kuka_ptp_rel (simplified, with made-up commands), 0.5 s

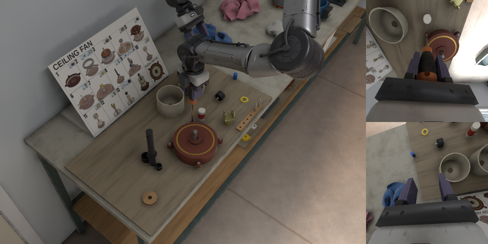R joints -16 -2 -21 104 34 -96 82, 210 4 179, -33 58 -75, 87 50 0, 50. L joints 30 57 -75 112 46 -69 82, 331 291 205, -1 0 -100, -39 92 0, 33. Torso joints 670. Base. Camera 615 1105 1105, -19 -60 -78, -96 30 0

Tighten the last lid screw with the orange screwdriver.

R: PTP_REL {A1 -0.04, A2 0.03, A3 0.02, A4 0.06, A5 0.01, A6 -0.03, A7 0.00}
L: PTP_REL {A1 0.36, A2 -0.34, A3 -0.86, A4 -0.62, A5 -0.22, A6 0.57, A7 -4.31}
L: GRIP(0.2)
